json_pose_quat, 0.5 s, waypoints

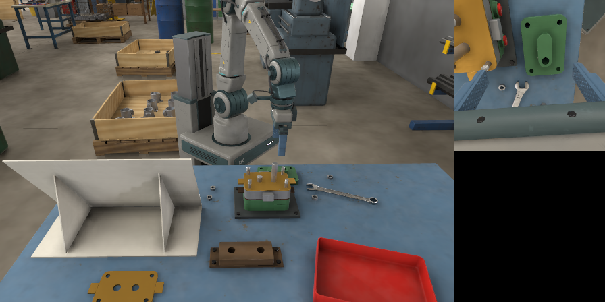R 385 -151 157, 0 0 -100, -66 75 0, 108. Base. Camera 837 -902 635, -57 64 -51, 75 66 -1
{"arm": {"position": [0.385, -0.151, 0.157], "rotation": [0.002, -0.354, 0.935, -0.002], "gripper": 0.108}, "base": [0.000, 0.000, 0.000]}

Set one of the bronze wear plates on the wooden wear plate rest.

{"arm": {"position": [0.423, -0.249, 0.166], "rotation": [-0.001, -0.354, 0.935, -0.003]}}
